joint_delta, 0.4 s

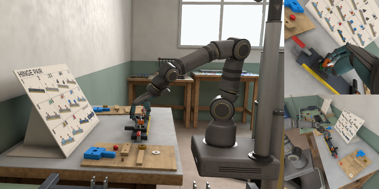R joints 14 -15 39 126 -11 33 34, 409 152 58, -1 0 -100, 100 1 -1, 21, tips 14 21 105, 21 54 105, 6 54 105. Torso joints 402. Base. Camera 336 1143 327, 7 -98 -17, -100 -7 2

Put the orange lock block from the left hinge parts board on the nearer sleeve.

R506506507511490484511485t501518494i498490497m499494498 B500500500
